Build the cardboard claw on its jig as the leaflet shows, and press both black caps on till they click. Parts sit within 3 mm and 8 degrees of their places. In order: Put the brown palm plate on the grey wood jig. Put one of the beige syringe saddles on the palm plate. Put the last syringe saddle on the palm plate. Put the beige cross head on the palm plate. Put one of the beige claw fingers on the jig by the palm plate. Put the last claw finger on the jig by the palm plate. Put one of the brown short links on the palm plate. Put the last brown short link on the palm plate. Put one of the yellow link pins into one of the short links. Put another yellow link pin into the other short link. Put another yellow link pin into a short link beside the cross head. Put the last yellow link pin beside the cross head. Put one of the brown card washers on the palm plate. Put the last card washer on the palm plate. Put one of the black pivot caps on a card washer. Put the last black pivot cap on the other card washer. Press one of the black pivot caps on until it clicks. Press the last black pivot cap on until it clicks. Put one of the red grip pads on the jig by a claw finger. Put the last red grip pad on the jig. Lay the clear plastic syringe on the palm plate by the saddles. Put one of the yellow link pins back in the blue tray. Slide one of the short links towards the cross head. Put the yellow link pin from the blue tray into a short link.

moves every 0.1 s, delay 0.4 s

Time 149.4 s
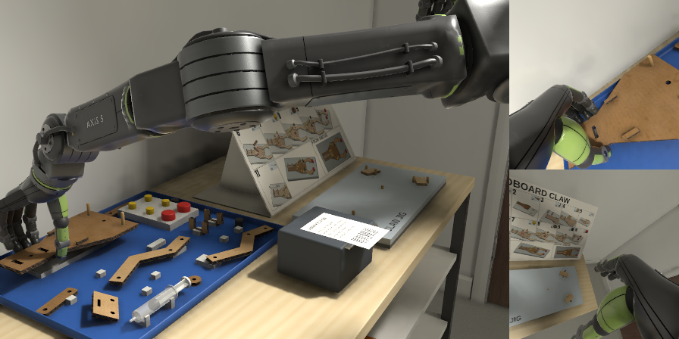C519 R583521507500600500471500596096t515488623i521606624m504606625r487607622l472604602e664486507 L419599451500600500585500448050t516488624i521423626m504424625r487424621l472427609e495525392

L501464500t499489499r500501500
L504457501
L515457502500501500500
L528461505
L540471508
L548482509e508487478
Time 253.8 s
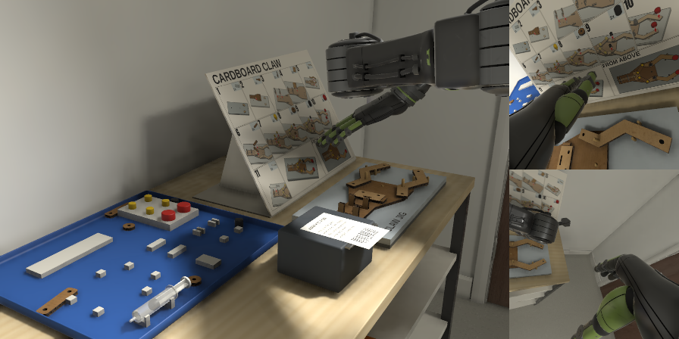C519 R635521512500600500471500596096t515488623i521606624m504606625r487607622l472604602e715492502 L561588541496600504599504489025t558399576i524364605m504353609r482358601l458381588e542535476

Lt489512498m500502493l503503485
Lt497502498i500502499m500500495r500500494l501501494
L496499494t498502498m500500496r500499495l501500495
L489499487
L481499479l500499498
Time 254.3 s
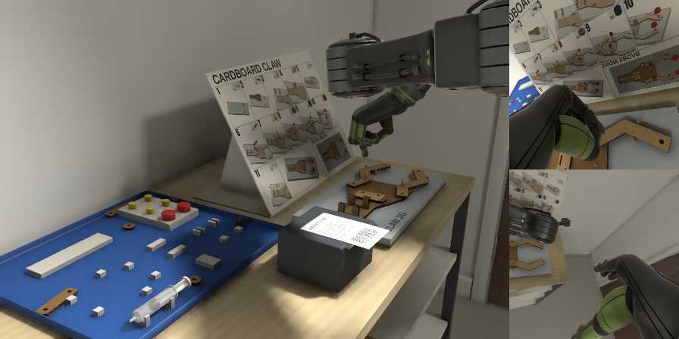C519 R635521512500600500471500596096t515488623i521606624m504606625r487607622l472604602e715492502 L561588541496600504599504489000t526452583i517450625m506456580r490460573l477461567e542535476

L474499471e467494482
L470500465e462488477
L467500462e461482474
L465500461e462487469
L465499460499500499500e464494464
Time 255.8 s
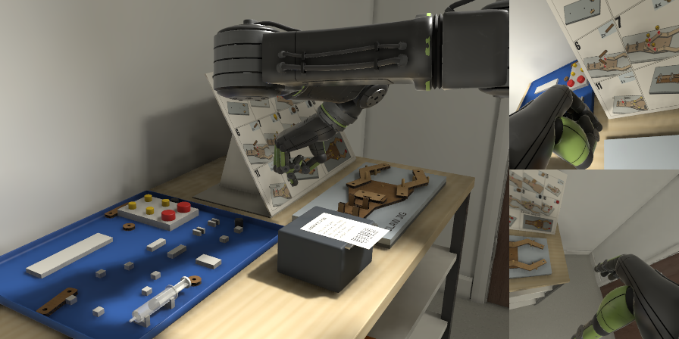C519 R634521512500600500471500596096t515488623i521606624m504606625r487607622l472604602e715492501 L517590497494600506598507482000t521455581i517452624m506457575r490460566l478461559e498527431

L452499514503512505500
L453499518504512504500
L453499519505512504500e500498499
L453498519505512505500e500498503
L454498520505512504500
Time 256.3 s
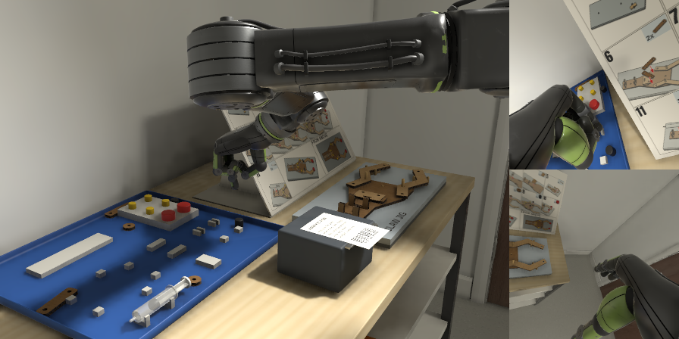C519 R634521511500600500471500596096t515488623i521606624m504606625r487607622l472604602e715492502 L489590495487599511591516461000t521455581i517452624m506457575r490460566l478461559e494524410

L454501520505512503500
L455502520505511503500
L458505518504510503500
L466509516504507503500
L477514511503503502500
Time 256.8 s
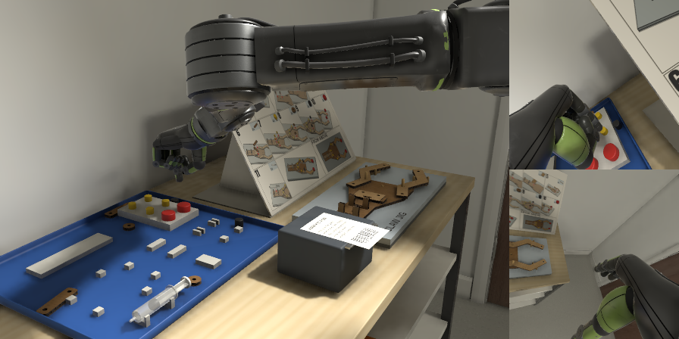C519 R634521512500600500471500596096t515488623i521606624m504606625r487607622l472604602e715492502 L462590506484596521578526443000t521455581i517452624m506457575r490460566l478461559e494523409

L488517507
L497515504501500500500
L501510501
hold
L501500500
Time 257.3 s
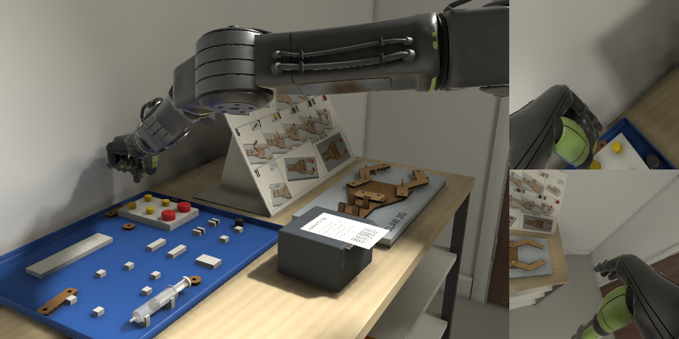C519 R634521512500600500471500596096t515488623i521606624m504606625r487607622l472604602e715492502 L441595515483594529566533433000t521455581i517452624m506457575r490460566l478461559e496528421

hold
hold
L502498500
L502499499
L502504498m501499500
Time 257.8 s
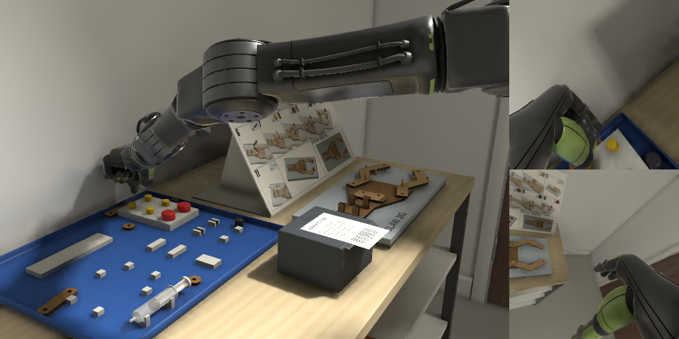C519 R634521511500600500471500596096t515488623i521606624m504606625r487607622l472604602e715492501 L440600516483594530566533433000t521455581i517452624m506457575r490460566l478461559e497531425

L502508498500499500500
L502508498
L502506498
L501504499m499500500
L501502499
hold
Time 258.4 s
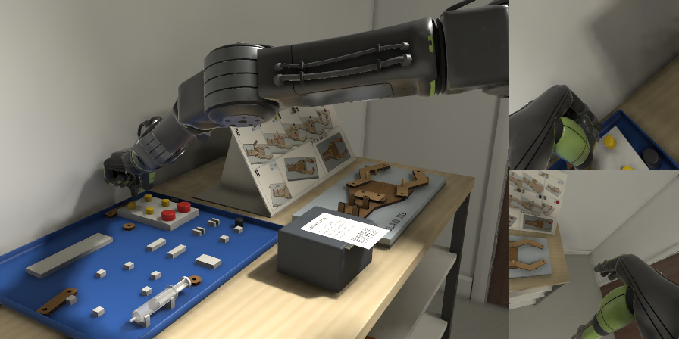C519 R634521512500600500471500596096t515488623i521606624m504606625r487607622l472604602e715492502 L440603516483594530567533433000t521455581i517452624m507456574r490460566l478461559e497533425

hold
L502498500
hold
hold
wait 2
L503498500
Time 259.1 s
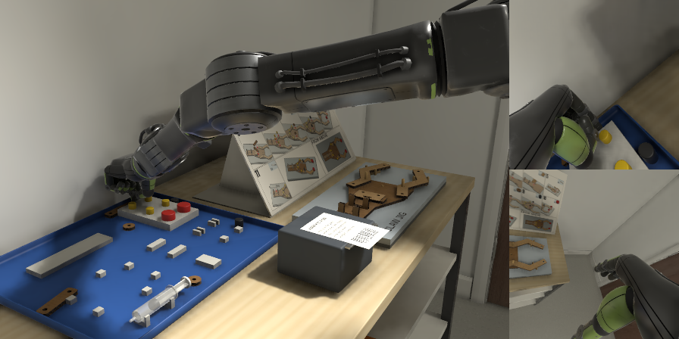C519 R634521512500600500471500596096t515488623i521606624m504606625r487607622l472604602e715492502 L440605515483594530567533434000t521455581i517452624m506456574r490460566l478461559e498535425

hold
L502498499
Lt500501500
hold
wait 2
L499498497
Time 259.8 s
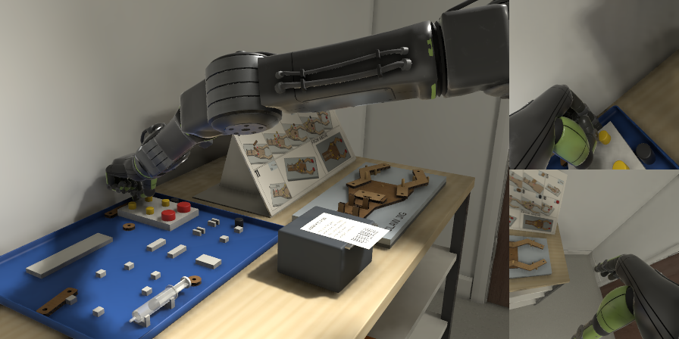C519 R634521512500600500471500596096t515488623i521606624m504606625r487607622l472604602e715492502 L440605516483594530567533434000t521455580i517452624m506456574r490460566l478461559e498535425

L497498495
L496498493
L496498492
L496498490
L495498489i500501500
L495499489
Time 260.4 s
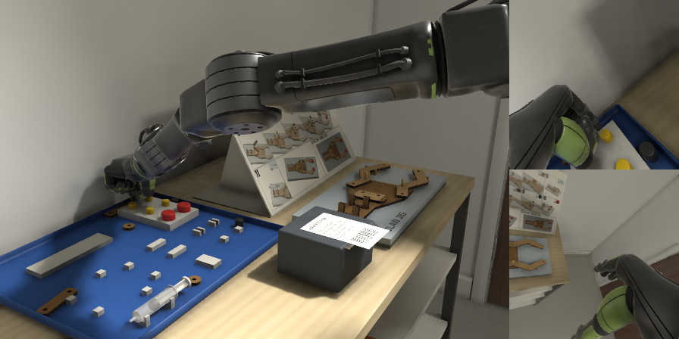C519 R634521512500600500471500596096t515488623i521606624m504606625r487607622l472604602e715492502 L440605515483594530567533434000t521456580i517452624m506456574r490460566l478461559e498535425

L494499488
L494500487
L494500488
L494500488
L494499489
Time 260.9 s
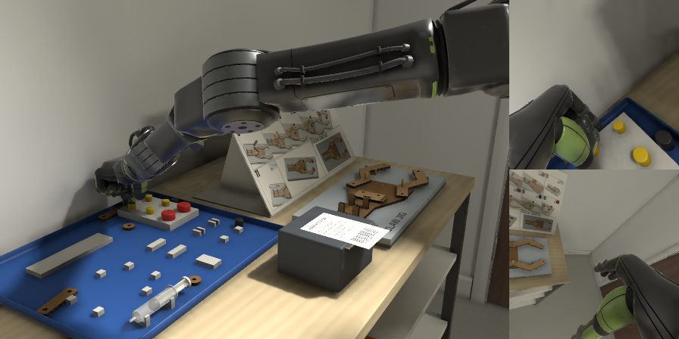C519 R634521512500600500471500596096t515488623i521606624m504606625r487607622l472604602e715492502 L436605510483594530567533434000t521456580i517452624m506456574r490460566l478461559e497534422

L495498489
L496498488
L496498489
L495498489
L494498488
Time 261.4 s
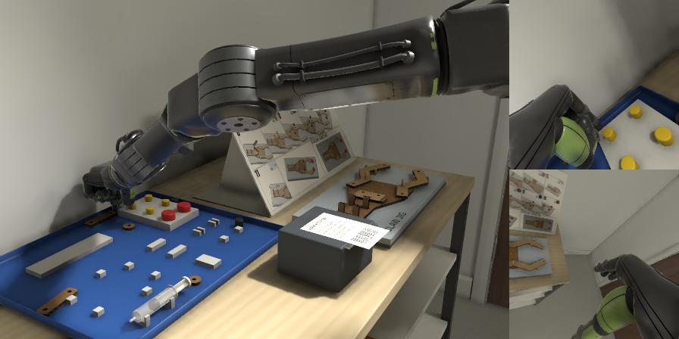C519 R634521512500600500471500596096t515488623i521606624m504606625r487607622l472604602e715492502 L432605504483594530567533434000t521456580i517453624m506456574r490460566l478461559e496532420

L495498489
L498498494
hold
hold
hold
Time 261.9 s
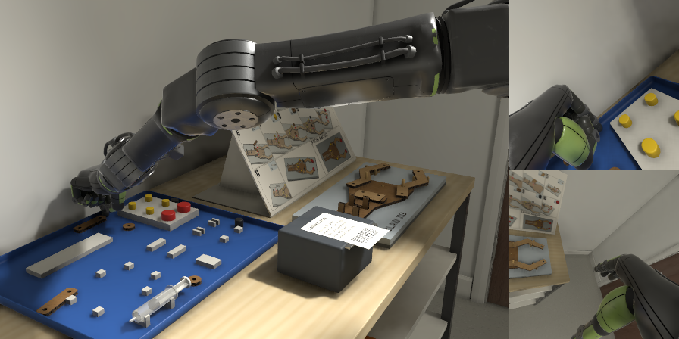C519 R634521512500600500471500596096t515488623i521606624m504606625r487607622l472604602e715492502 L429605498483594530567533434000t521456580i517453624m506456574r490460566l478461559e495531418

hold
L502499500
L503498501
L502494501
L501488500
L502478499
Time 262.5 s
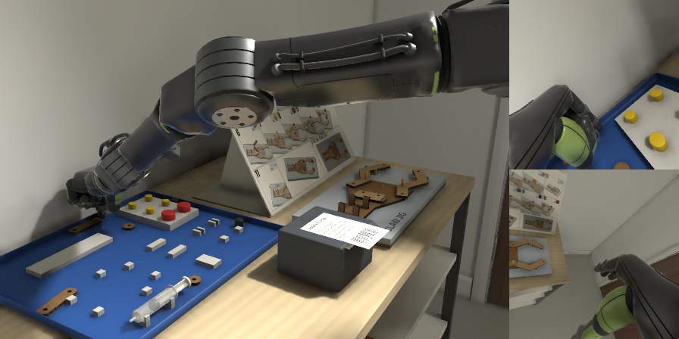C519 R634521512500600500471500596096t515488623i521606624m504606625r487607622l472604602e715492501 L428605497483594530567533434000t521456580i517453624m506456574r490460566l478461559e495530418

L502469499
L502466499
L501468499
L501480499
hold
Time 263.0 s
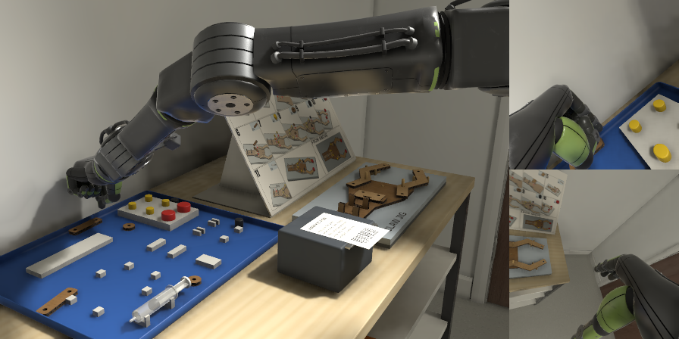C519 R634521512500600500471500596096t515488623i521606624m504606625r487607622l472604602e715492501 L428599497483594530567534434000t521456580i517453624m506456574r490460566l478461559e495526416

hold
hold
hold
hold
hold
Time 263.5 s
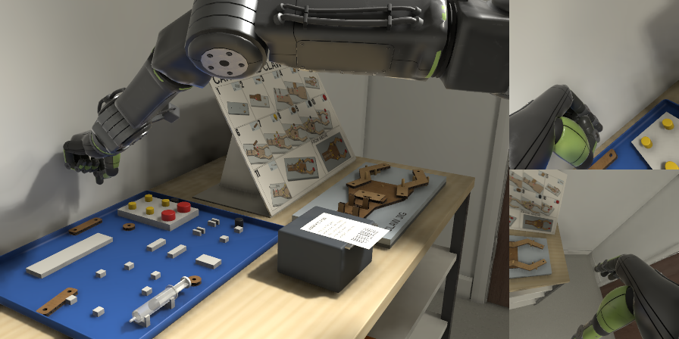C519 R634521512500600500471500596096t515488623i521606624m504606625r487607622l472604602e715492502 L428588497483594530567533434000t521456580i517453624m506456574r490460566l478461559e494515416

L501498499
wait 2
L501498500e500505498
Le499507495
L501498499e499508494
Le499510491
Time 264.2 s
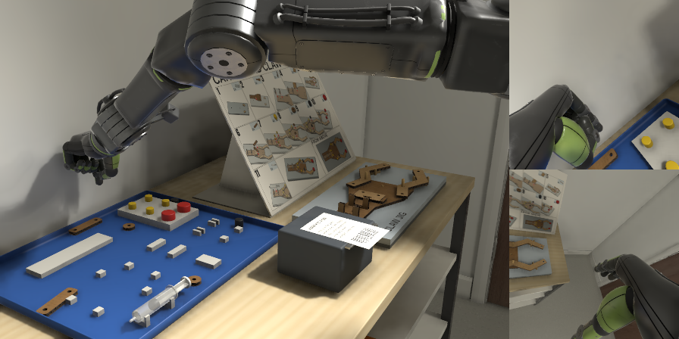C519 R634521512500600500471500596096t515488623i521606624m504606625r487607622l472604602e715492501 L428589497483594530567533434000t521456580i517453624m506456574r490460566l478461559e494514416

Le500511491
Re498500500 Lm501500500e499513491
Re499500502 Le499517488
Re499500502 L500498498500500501500e500513491
Re501497499 Lm500500501e500510495
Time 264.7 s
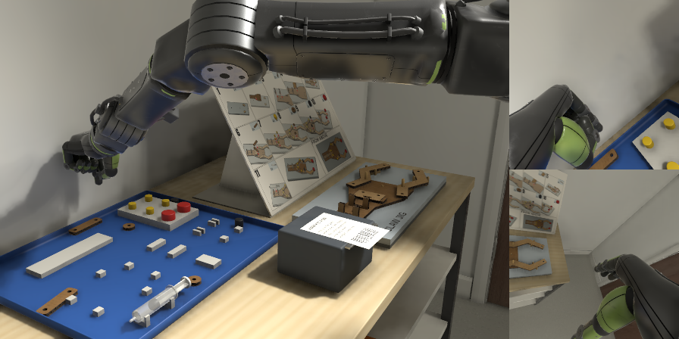C519 R634521511500600500471500596096t515488623i521606624m504606625r487607622l472604602e715493501 L428589497483594530567533434000t521456580i517453624m506456574r490460566l478461559e494517414

Le501509495
hold
Le501508497
Le501512496
Lm499499501
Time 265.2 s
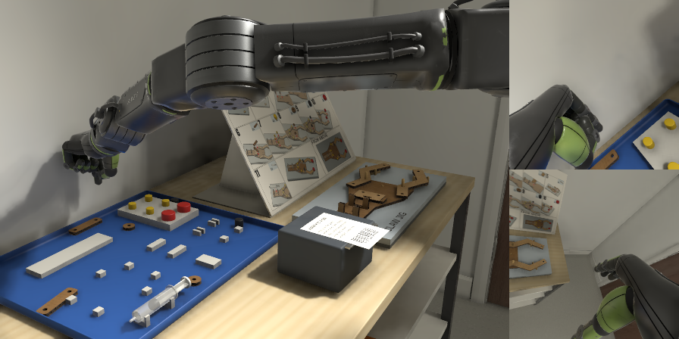C519 R634521512500600500471500596096t515488623i521606624m504606625r487607622l472604602e715492501 L428589497483594530567533433000t521456580i517453624m507457574r490460566l478461559e494523410

Le501508498
Lm499498501e501511498
Le502511497
Le502510498
L502498501e502510499
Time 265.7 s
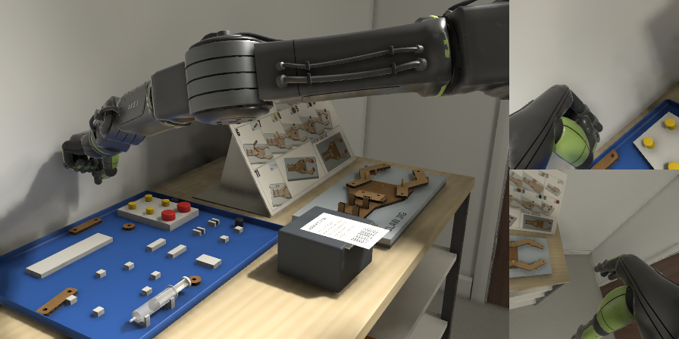C519 R634521512500600500471500596096t515488623i521606624m504606625r487607622l472604602e715492501 L428589497483594530567533433000t521456580i517453624m506457574r490460566l478461559e494528408

Lm501499501e502512500
Le503512499
L501498500e503511499
L500498500500499500500e503513501
Le504512500
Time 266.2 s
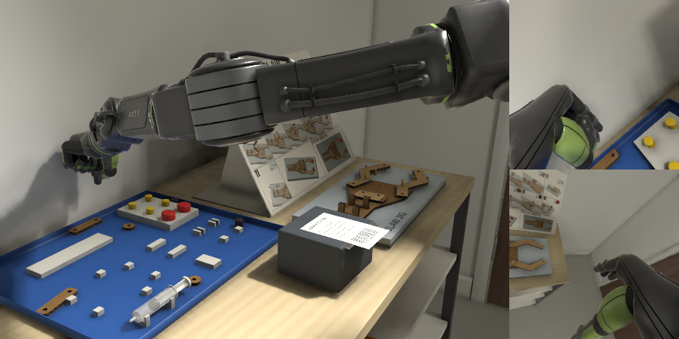C519 R634521511500600500471500596096t515488623i521606624m504606625r487607622l472604602e715492501 L428589497483594530567533433000t521456580i517453624m506456574r490460566l478461559e495533406

L500498498m500499502e504512499
L496500492e503508497
L491502484500499500500
L488506479500495500500
L487512477500491499500
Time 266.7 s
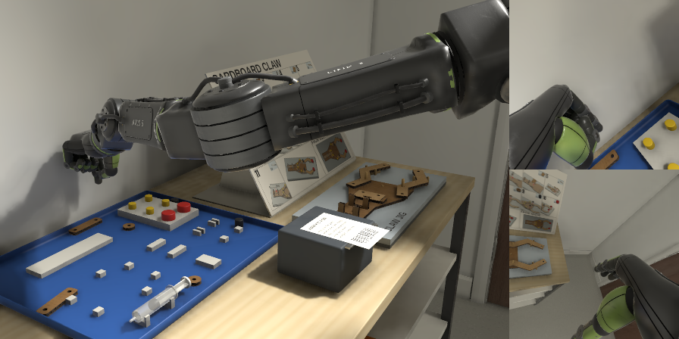C519 R634521512500600500471500596096t515488623i521606624m504606625r487607622l472604602e715492501 L428589497483594530567533434000t521456580i517453624m506456574r490460566l478461559e496540405

L492518484501493499500
L497521492500496500500
L500518498500498500500m499500500
L501512499
L502506500
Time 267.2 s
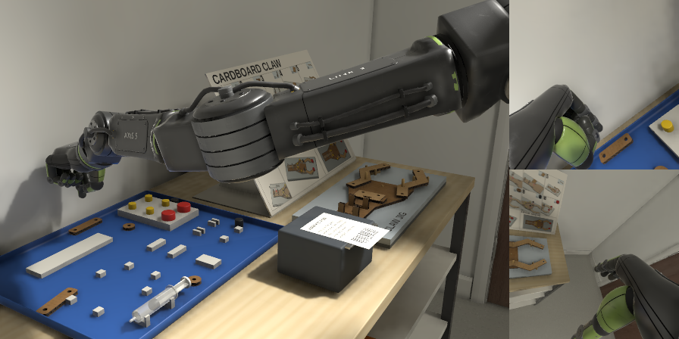C519 R634521511500600500471500596096t515488623i521606624m504606625r487607622l472604602e715492501 L422593488481594529572533440000t521456580i517453624m506456575r490460566l478461559e497541402

hold
hold
L504503500499501499500m501500500
L505507501m501500499
L504506501
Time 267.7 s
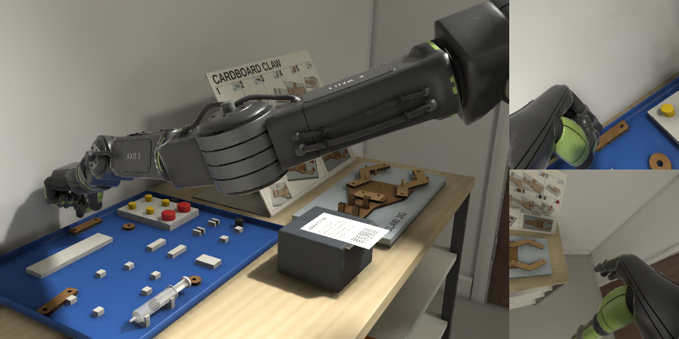C519 R634521512500600500471500596096t515488623i521606624m504606625r487607622l472604602e715492501 L422601487480594529574534442000t521456580i517453624m506456575r490460566l478461559e498545403

L502503500
L501502499
L502502499
L504500499
L506499500i500499500
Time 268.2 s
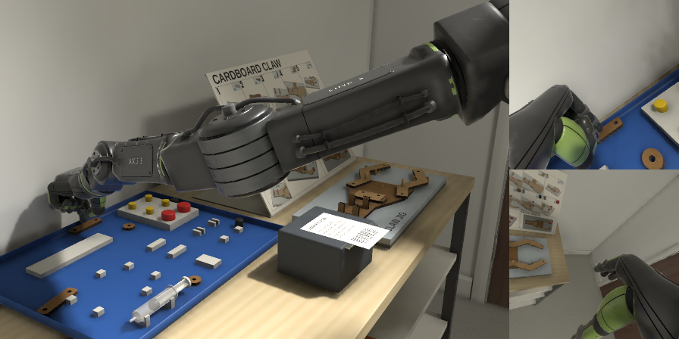C519 R634521512500600500471500596096t515488623i521606624m504606625r487607622l472604602e715492501 L423604487481594528574532441000t521456580i517453624m506456574r490460566l478461559e499546404

L507499501
L509499501i500498501
L510499501i499497501
L510499500i500499501
L510498500i500503499
